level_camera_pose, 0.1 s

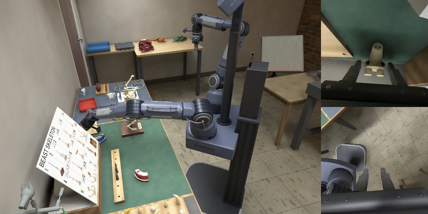R 238 456 1538, -1 100 1, 28 0 96, 28. L -571 818 1014, -67 73 -14, 20 0 -98, 62. Base. Camera 849, -2 51 86, 100 5 0
R560614635499600501528500596028 L357705503433573486520500402062 B500500500

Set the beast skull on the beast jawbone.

L357705503433573486520500402022
